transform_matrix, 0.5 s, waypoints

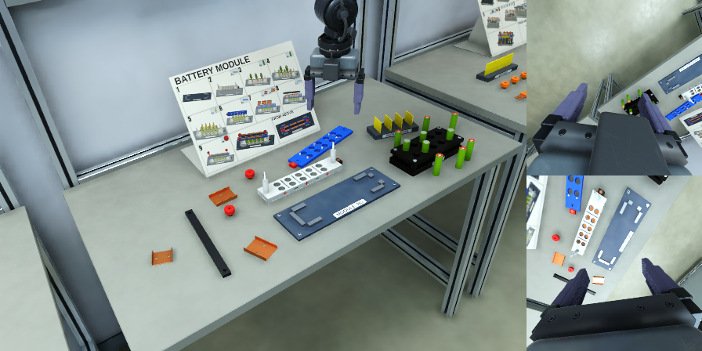R 346 -475 286, 0 0 -100, 0 100 0, 94. L 319 -39 348, 0 0 -100, 0 -100 0, 94. Base. Camera 1215 -316 747, -75 -30 -59, -31 95 -8
right matrix: -1.000 -0.002 0.000 0.346 -0.002 1.000 0.000 -0.475 0.000 0.000 -1.000 0.286; gripper: 0.094
left matrix: 1.000 0.001 0.000 0.319 0.001 -1.000 0.000 -0.039 0.000 0.000 -1.000 0.348; gripper: 0.094
base: 0.000 0.000 0.000

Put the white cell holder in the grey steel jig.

right matrix: -0.829 -0.558 0.019 0.317 -0.558 0.827 -0.066 -0.556 0.022 -0.065 -0.998 0.294
left matrix: 1.000 0.001 0.000 0.318 0.001 -1.000 0.000 -0.039 0.000 0.000 -1.000 0.348
